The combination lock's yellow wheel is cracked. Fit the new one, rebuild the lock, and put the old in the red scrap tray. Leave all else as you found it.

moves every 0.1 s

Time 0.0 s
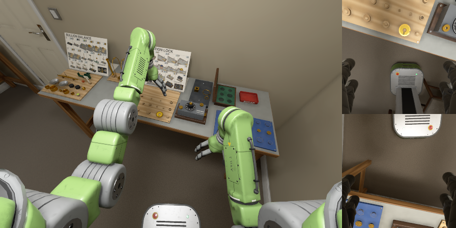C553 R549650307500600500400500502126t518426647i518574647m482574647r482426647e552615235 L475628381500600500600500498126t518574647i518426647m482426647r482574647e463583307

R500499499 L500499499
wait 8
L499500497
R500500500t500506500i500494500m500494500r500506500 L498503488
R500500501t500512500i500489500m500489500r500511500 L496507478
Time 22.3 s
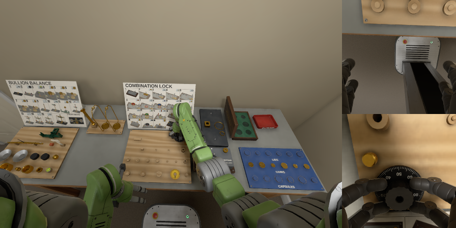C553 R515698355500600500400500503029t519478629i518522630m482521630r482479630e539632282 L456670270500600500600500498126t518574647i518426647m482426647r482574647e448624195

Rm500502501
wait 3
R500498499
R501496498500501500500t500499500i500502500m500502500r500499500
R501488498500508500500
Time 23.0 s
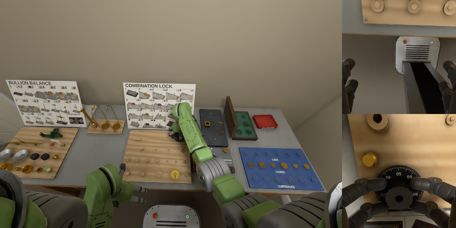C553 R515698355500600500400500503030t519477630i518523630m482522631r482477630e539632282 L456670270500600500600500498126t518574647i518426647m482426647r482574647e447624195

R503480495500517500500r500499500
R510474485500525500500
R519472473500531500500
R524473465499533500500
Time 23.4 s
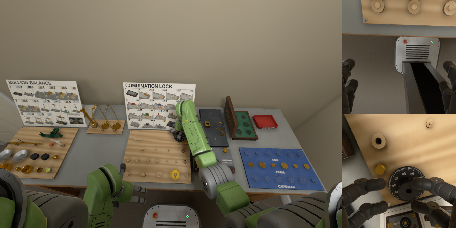C553 R518689351500600501405500531033t519476630i518524630m482524631r482476631e542633275 L456670270500600500600500498126t518574647i518426647m482426647r482574647e448623195

R526477461499533500500
R528481459499533500500
R528485458499534500500
R528487459498534500500e512499462
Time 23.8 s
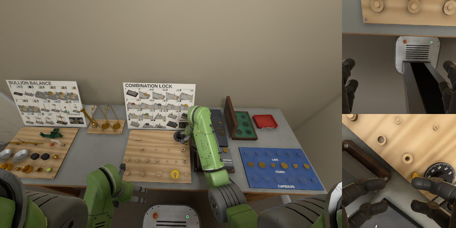C553 R531678333499600501436498577033t519476630i518524630m482524631r482476631e548636259 L456670270500600500600500498126t518574647i518426647m482426647r482574647e447624196

R528488459498533499500e510496462 Le500503501
R528488460499533499500e508497462
R526490461499532499500
R520491470498528500500
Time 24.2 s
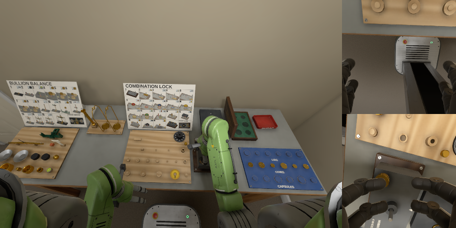C553 R543674316500600501480499598033t519476630i518524630m482524631r482476631e552636242 L456670270500600500600500498126t518574647i518426647m482426647r482574647e447625196

R514494480498522500500
R507498490499512499500
R502500497499504499500
Re501489496
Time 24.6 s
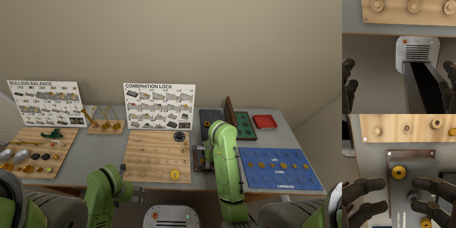C553 R546672310500600500501500600033t519476630i518524630m482524631r482476631e552635238 L456670270500600500600500498126t518574647i518426647m482426647r482574647e447625196

hold
hold
R501500499
R501502499
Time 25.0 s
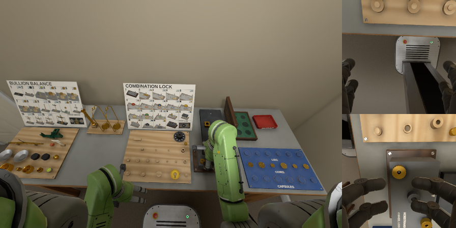C553 R547672310500600500501500600033t519476630i518524630m482524631r482476631e552635238 L456670270500600500600500498126t518574647i518426647m482426647r482574647e447625196

R500504500
R500510500
R500519500
R500521500
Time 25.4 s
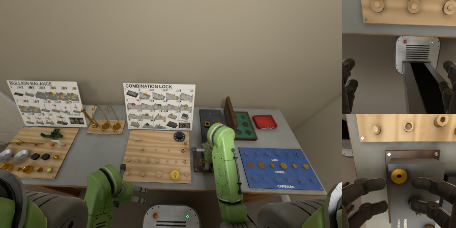C553 R546678310500600500501500600033t519476630i518524630m482524631r482476631e552638237 L456670270500600500600500498126t518574647i518426647m482426647r482574647e447625196

R500518500
R500512500t500506500i500495500m500495500r500505500
R500506499
Ri500495500m500495500r500505500
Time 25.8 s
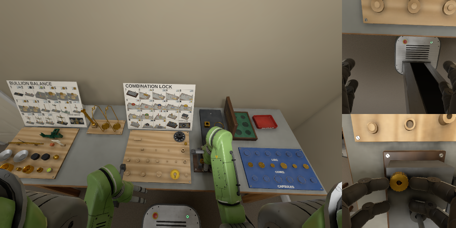C553 R547683310500600500501500600024t519481630i518521630m482520631r482480631e552641236 L456670270500600500600500498126t518574647i518426647m482426647r482574647e447625196

R500500500t500502500i500495500m500495500r500505500
Rt500497500i500501500m500495500r500505500
Ri500501500m500495500r500505500
Rm500495500r500505500e500488495
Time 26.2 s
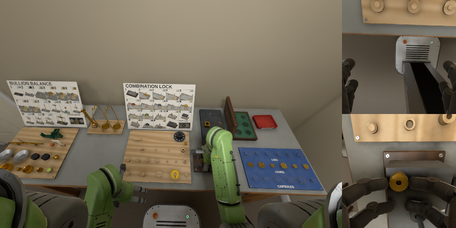C553 R547683310500600500501500600026t519479630i518521631m482515631r482485631e552641236 L456670270500600500600500498126t518574647i518426647m482426647r482574647e447625196

Rm500495500r500505500
Rm500495500r500505500
Rm500495500r500505500
Rm500495500r500505500e501491496
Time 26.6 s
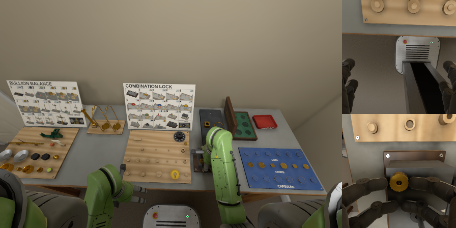C553 R547683310500600500501500600027t519478630i518521631m482509631r482491631e552640236 L456670270500600500600500498126t518574647i518426647m482426647r482574647e447625196

Rm500495500r500505500
R499500501t500505499i500496498m500497498r500502498
Rt500509497i500491496m500493495r500507495e500491497
R500500500t500507500i500495500m500497499r500503499
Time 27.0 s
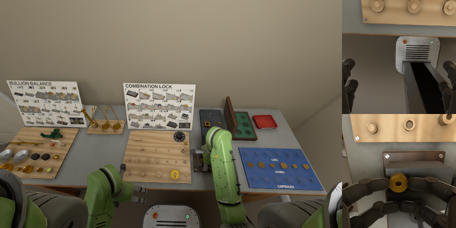C553 R546683310500600500501500600021t519481630i518518630m482506630r482494630e552639236 L456670270500600500600500498126t518574647i518426647m482426647r482574647e447625196

Rt500503500i500499500m500497499r500502499e500493498 Le500501500
Rt500506498i500493497m500493496r500507497
Rt500508495i500488493m500488492r500511493
Rt500509495i500487493r500512492
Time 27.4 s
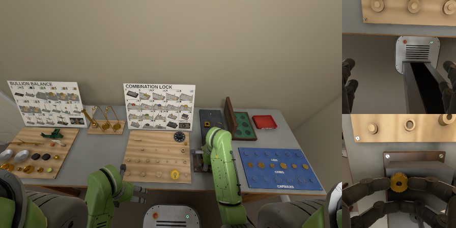C553 R546684310500600500501500600020t519483631i518518630m482506630r482494630e552638236 L456671270500600500600500498126t518574647i518426647m482426647r482574647e447626196

R500500501500496500500t500510495i500487494m500487492r500513492
R499500504500475500500
R498500508500453500500
R496500509500443500500
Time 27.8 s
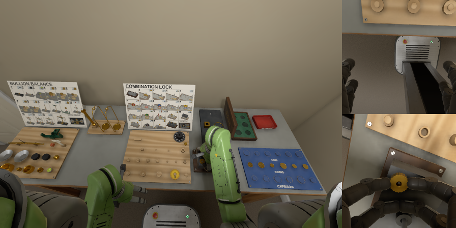C553 R546684312500600500455500590019t519483630i518518630m482506630r482494630e552637237 L456671270500600500600500498126t518574647i518426647m482426647r482574647e447626196

R495500508500441500500
R493499506500440500500
R492499505500441500500
R491500503500441500500
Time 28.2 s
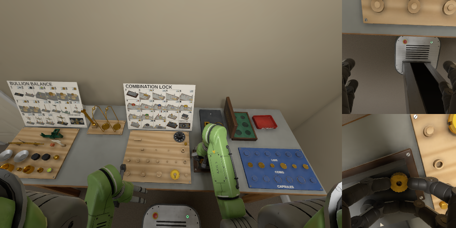C553 R543684315500600500403500522019t519483631i518518630m482506630r482494630e552634240 L456671270500600500600500498126t518574647i518426647m482426647r482574647e447626196

R491500500500440500500
R491500498500440501500
R491500496500441501500
R492500494500441500500
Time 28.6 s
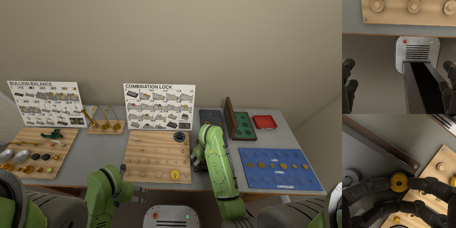C553 R539684314500600500422500438019t519483631i518518630m482506630r482494630e552631239 L456671270500600500600500498126t518574647i518426647m482426647r482574647e447626196

R494500493500440500500
R496500492500441500500
R497500491500441500500
R500500490500441500500
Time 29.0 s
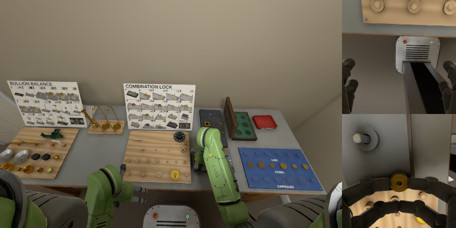C553 R537684311500600500499500400019t519483630i518518630m482506630r482494630e553628236 L456671270500600500600500498126t518574647i518426647m482426647r482574647e448626196

R502500491500441501500
R504500491500440500500e502500491
R506500492500440500500e501506491
R507500494500441500500e501506493 Le500498499
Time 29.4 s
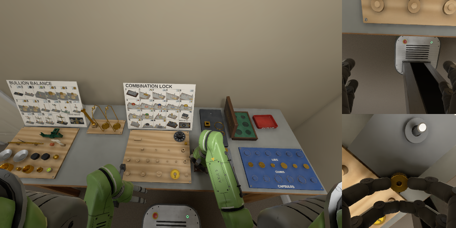C553 R539682307500600500577500437019t519483630i518518630m482506630r482494630e554626232 L456670270500600500600500498126t518574647i518426647m482426647r482574647e448626196

R509500495500441500500e500502494
R510500497500441500500e499502496
R509500499500444500500t500507497i500490496m500490495r500510495e499500498
R506499500500465500500t500502499i500496499m500496498r500504498
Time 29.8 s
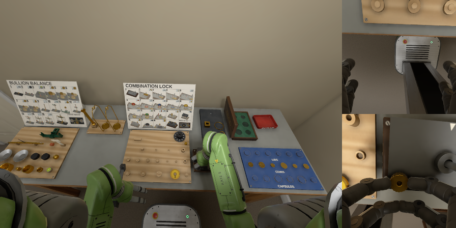C553 R542682306500600500599500514020t519483631i518518630m482506631r482494630e554627230 L456670270500600500600500498126t518574647i518426647m482426647r482574647e448625196

Rt500499500i500501500m500501500r500499500
R501499501500498500500
R500499500500504500500t500499499i500502499m500502499r500498499
R496498500500525500500t500498499i500502499m500502499r500498499
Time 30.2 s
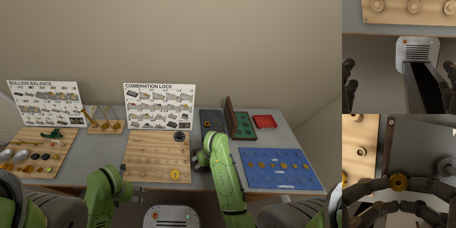C553 R542682306500600500599500511024t519480631i518520630m482508630r482492630e553627230 L456670270500600500600500498126t518574647i518426647m482426647r482574647e447625196

R493496501500547500500t500495500i500505500m500507500r500493500
R492496502500558500500t500492500i500509500m500516500r500484500
R492496504499560500500t500496500i500506501r500486501
R493496506500560500500t500500499i500502500
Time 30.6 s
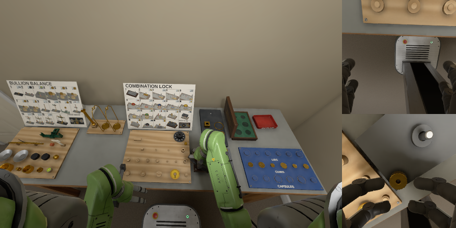C553 R539680307500600500574500433038t519474631i518527630m482522630r482478631e553630232 L456670270500600500600500498126t518574647i518426647m482426647r482574647e447625196

R494496507500559500500t500502500i500498500
R496496508500559501500i500497500
R498496509500559500500i500497500r500499500
R500496509500559500500
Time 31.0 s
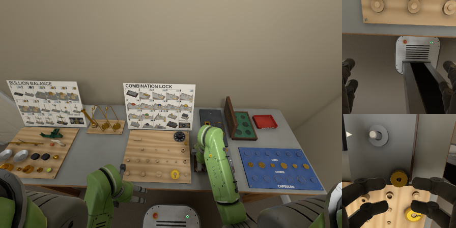C553 R537679311500600500495500400033t519476631i518525630m482524630r482476631e553634237 L456670270500600500600500498126t518574647i518426647m482426647r482574647e447625196

R502496508500560500500
R504496508500560500500
R505496507500559500500
R507495506500559500500e499501507
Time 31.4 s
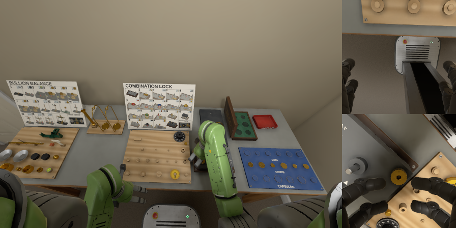C553 R539677314500600500426500433032t519476631i518524630m482524630r482476631e552637241 L456670270500600500600500498126t518574647i518426647m482426647r482574647e447625196

R508495504500559500500e499495504 Le500500500
R509497502500559500500e500495501
R509498500500559500500
R509500497500559500500
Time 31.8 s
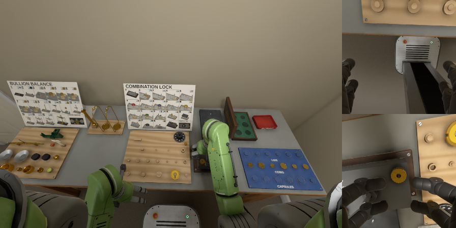C553 R543677315500600500404500526032t519476631i518524630m482524630r482476631e552637242 L456671270500600500600500498126t518574647i518426647m482426647r482574647e447626196

R508504496500559500500
R507514495500560500500
R506522493500559500500t500503500i500498500m500498500r500503500
R505517492500559500500t500505500i500495500m500496500r500505500
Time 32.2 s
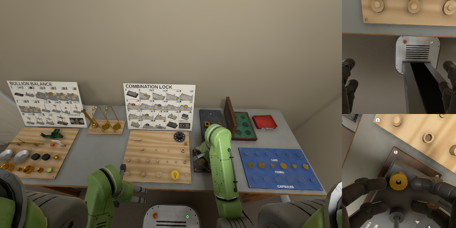C553 R546682312500600500450500587031t519477631i518524630m482524630r482477631e552644240 L456671270500600500600500498126t518574647i518426647m482426647r482574647e447626196

R503506492500555500500m500496500r500505500
R501500494500535500500t500503500i500495501m500496501r500505500
R500500498500513500500t500498500i500495501m500496501r500505500
R500500500i500500499m500495500r500505500
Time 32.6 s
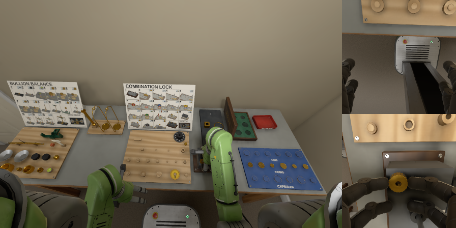C553 R546684311500600500501500600023t519479631i518518631m482518631r482484631e552646238 L456671270500600500600500498126t518574647i518426647m482426647r482574647e447626196

Ri500501499m500495500r500505500
Rm500495500r500505500
Rm500495500r500505500
Rm500495500r500505500
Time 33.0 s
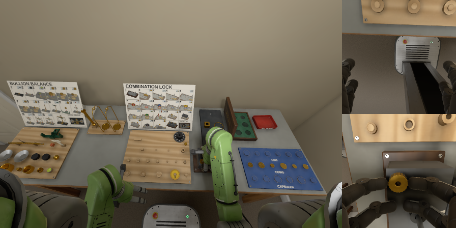C553 R546684310500600500501500600026t519478631i518520630m482512631r482489631e552646238 L456671270500600500600500498126t518574647i518426647m482426647r482574647e447626196

Rm500495500r500505500
Rm500495500r500505500
Rm500495500r500504500
Rt500505499i500497499m500497498r500503498
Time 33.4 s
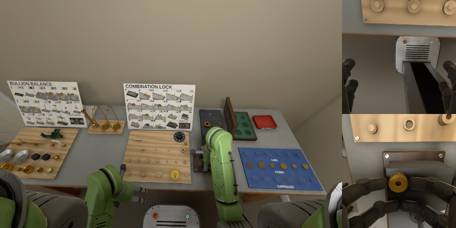C553 R546684310500600500501500600026t519478631i518520630m482507631r482494631e552646238 L456671270500600500600500498126t518574647i518426647m482426647r482574647e447626196

Rt500509497i500491497m500493495r500507495
R500500500500496500500t500507500i500495500m500497499r500502499
R499499503500475500500t500504499i500497499m500496498r500504498
R498500507500453500500t500506497i500492496m500492495r500508495
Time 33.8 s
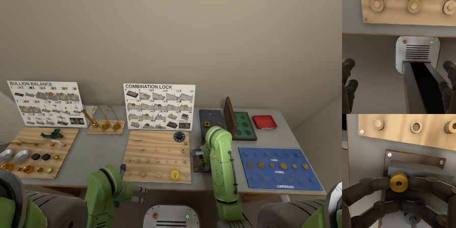C553 R546683311500600500476500597021t519482631i518519631m482507631r482494631e552646239 L456671270500600500600500498126t518574647i518426647m482426647r482574647e447626196

R496500508500443500500t500509495i500487493m500487492r500513492
R495500508500441500500i500487493
R493500506500440500500t499509495i500486493m500487492r500514492
R492499504500440500500i500487494
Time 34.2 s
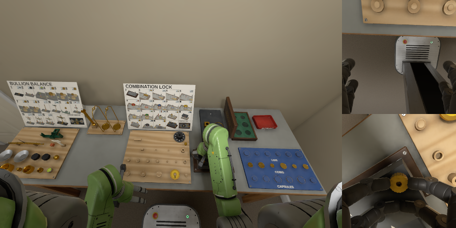C553 R544684314500600500410500543019t518483630i518518630m482506630r482495630e552643241 L456671270500600500600500498126t518574647i518426647m482426647r482574647e447626196

R491499502500441500500
R491499501500441500500
R491499499500441501500
R492499496500440501500
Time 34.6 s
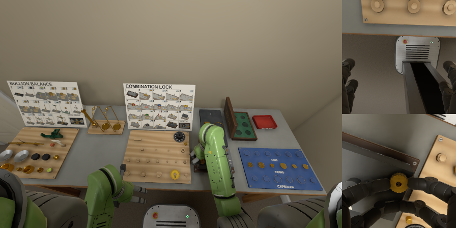C553 R540684314500600499410500457019t518483630i518518630m482506630r482495631e552641241 L456671270500600500600500498126t518574647i518426647m482426647r482574647e447626196

R493500495501440500500
R494500493501441500500
R496499492500441500500
R497499491500441500500
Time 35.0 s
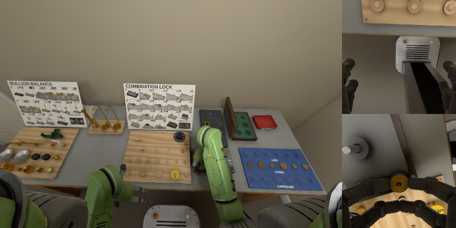C553 R538684311500600500477500403019t518483630i518518630m482506630r482495631e552638238 L456671270500600500600500498126t518574647i518426647m482426647r482574647e447626196

R499500491500440500500
R502500491500440500500
R504499491500441500500
R505500492500441500500
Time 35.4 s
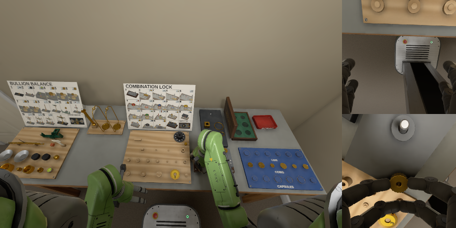C553 R538684308500600500561500421019t518483630i518518630m482506630r482495631e553634234 L456671270500600500600500498126t518574647i518426647m482426647r482574647e447626196

R507500494500441500500
R508499495500441500500
R509499497500441500500
R509500499500444500500t500507497i499490495m500489494r500510494
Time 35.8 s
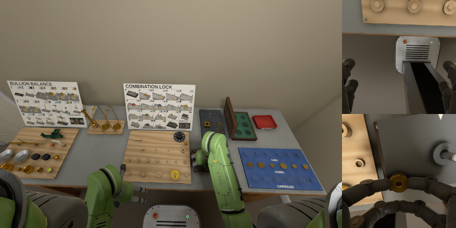C553 R542683306500600500600500497019t518483630i518518630m482506630r482495631e553630231 L456671270500600500600500498126t518574647i518426647m482426647r482574647e447626196

R506499500500465500500t500502499i500496499m500496498r500504498
R503498500500487500500t500499500i500501500m500501500r500499500
Ri500501500
R499499500500504500500t500499500i500502500m500502500r500498500
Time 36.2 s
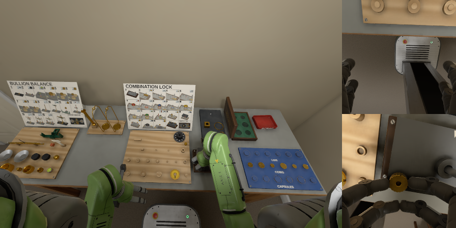C553 R543683306500600500598500518023t518481631i518520631m482508631r482494631e553628230 L456671270500600500600500498126t518574647i518426647m482426647r482574647e447626196

R496498500500525500500t500498499i500502499m500502499r500498499
R493496501500548500500t500495500i500506500m500507500r500493500
R492496502500558500500t501492499i500509500m500515500r500484500
R492496504500559500500t501495500i500506500r500485500
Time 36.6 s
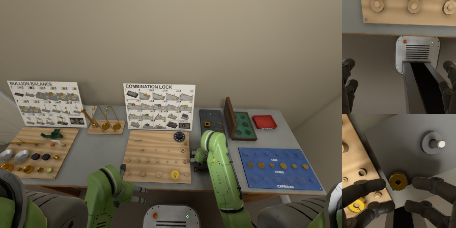C553 R540682307500600500587500451037t518474630i518527631m482518631r482483631e553631232 L456671270500600500600500498126t518574647i518426647m482426647r482574647e447626196

R492496506500560500500t501500500i500501500
R494496507500560500500i500497500
R496496508500559500500t500502500
R498496508500559500500
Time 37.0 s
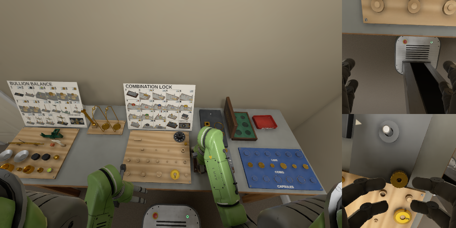C553 R537680310500600500517500401034t519476631i518525631m482524631r482476631e553634236 L456671270500600500600500498126t518574647i518426647m482426647r482574647e447626196

R500496508500560500500i500499500
R502496509500560500500
R504496508500559501500
R505496507500559501500
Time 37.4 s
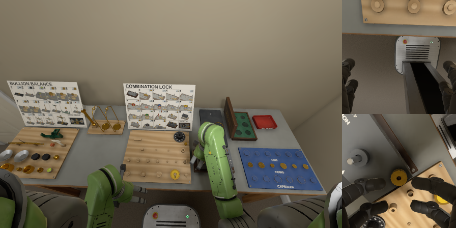C553 R538678313500600500442500418033t519476631i518524631m482524631r482476631e552638240 L456671270500600500600500498126t518574647i518426647m482426647r482574647e447626196

R507496506500559500500e499500507
R508495504499559500500e499494504 Le500499500
R509496501499559500500
R509498500500559500500
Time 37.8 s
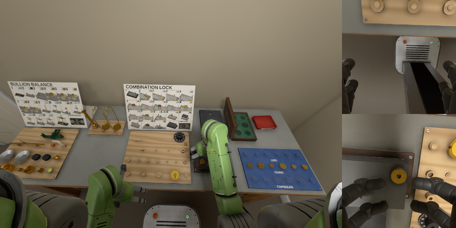C553 R542678315500600500400500504033t519476631i518524631m482524631r482476631e552639242 L456672270500600500600500498126t518574647i518426647m482426647r482574647e447626196

R509500498500559500500
R508504496500559500500
R507514495500559499500
R506522493500559500500t500503500i500497500m500497500r500503500
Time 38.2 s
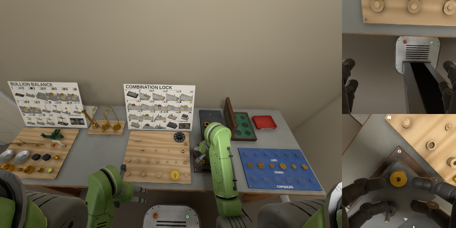C553 R545682313500600500440500580033t519476631i518524631m482524631r482476631e552644241 L456672270500600500600500498126t518574647i518426647m482426647r482574647e447626196

R505517492500560500500t500505500i500495500m500495500r500505500
R503506492500556500500i500495500m500495500r500505500
R501501494500534500500t500503500i500495500m500495500r500505500
R500500497500512500500t500498500i500495500m500495500r500505500
